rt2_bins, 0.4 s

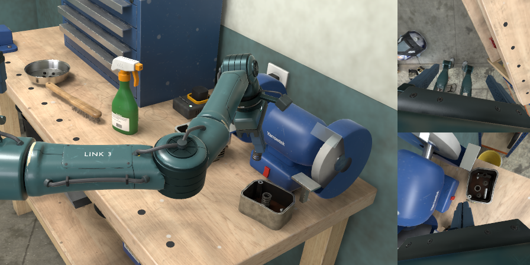R 450 -663 147, 15 -32 -93, -97 12 -19, 1. L 417 -8 227, 0 0 -100, 0 -100 0, 110. Camera -474 -622 725, 85 9 -52, 15 -99 7

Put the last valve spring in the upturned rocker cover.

0 98 96 112 126 123 154 255 128 128 128 128 128 128 0
